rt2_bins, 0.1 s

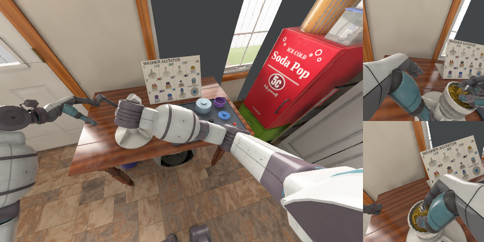R 706 128 953, 41 56 -72, 80 -60 -2, 11, tips 22 37 152, 23 81 154, 9 56 79. L 722 267 959, 0 -70 -71, -100 -1 0, 119, tips 21 14 152, 30 -130 154, 6 -130 154. Base. Head -17 51. Camera 202 -23 1403, 60 -19 -78, -30 -95 0

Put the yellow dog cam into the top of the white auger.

0 128 128 128 128 128 128 255 128 127 128 128 128 128 128 128 128 128 128 128 128 128 128 0 128 128 128 128 128 128 128 128 128 128 128 128 128 128
